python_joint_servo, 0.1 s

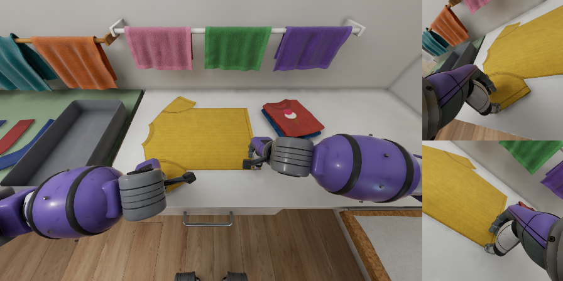R joints 82 55 -83 131 24 -79 81, 436 -143 837, 0 0 -100, 100 0 0, 30, tips 15 25 124, 21 69 126, 4 69 125, -12 70 122. L joints 66 46 -75 142 13 -115 105, 358 152 839, 1 0 -100, -86 -50 0, 29, tips 15 -25 124, 21 -69 126, 4 -69 125, -12 -70 122. Torso joints 414. Base. Head 0 52. Camera 168 0 1288, 62 0 -78, 0 -100 0
right.servo_j([1.434, 0.953, -1.443, 2.291, 0.417, -1.386, 1.410])
right.gripper.move(0.030)
right.move_thumb(0.015, 0.025, 0.124)
right.move_index(0.021, 0.069, 0.126)
right.move_middle(0.004, 0.069, 0.125)
right.move_ring(-0.012, 0.070, 0.122)
left.servo_j([1.146, 0.801, -1.301, 2.480, 0.227, -2.011, 1.839])
left.gripper.move(0.029)
left.move_thumb(0.015, -0.025, 0.124)
left.move_index(0.021, -0.069, 0.126)
left.move_middle(0.004, -0.069, 0.125)
left.move_ring(-0.012, -0.070, 0.122)
torso.move(0.414)
base.move(0.000, 0.000, 0.000)
head.move(0.000, 0.902)

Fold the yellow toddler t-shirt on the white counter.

right.servo_j([1.433, 0.953, -1.444, 2.291, 0.415, -1.385, 1.410])
right.move_thumb(0.015, 0.024, 0.124)
right.move_ring(-0.012, 0.071, 0.122)
left.servo_j([1.158, 0.805, -1.324, 2.483, 0.230, -2.010, 1.858])
head.move(0.000, 0.903)
